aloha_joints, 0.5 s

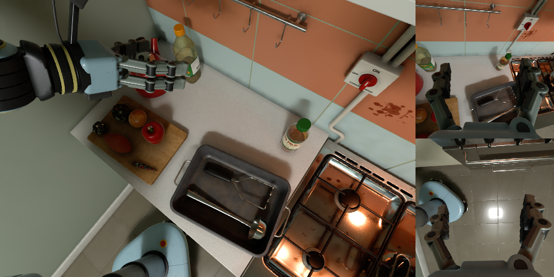R joints 20 10 97 24 -103 142, 509 -248 126, 21 23 -95, 70 -72 -1, 104. L joints 19 102 133 57 -77 -95, 448 482 536, 74 40 -54, 56 -81 16, 97. Torso joints 644. Camera 519 202 846, -5 36 -93, 99 -13 -10
[0.340, 1.781, 2.319, 1.002, -1.351, -1.657, 0.94, 0.343, 0.179, 1.695, 0.419, -1.799, 2.478, 1.00, 0.644]

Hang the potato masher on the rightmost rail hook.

[0.107, 1.567, 2.265, 0.570, -1.285, -1.308, 0.91, 0.342, 0.180, 1.696, 0.420, -1.799, 2.479, 1.00, 0.644]
